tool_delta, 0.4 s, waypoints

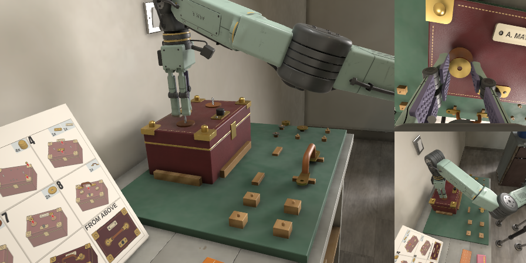R -52 231 839, 0 100 0, 31 0 95, 31. Camera 1223, -3 34 94, 100 8 0

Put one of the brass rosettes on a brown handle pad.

R500500507500500500469
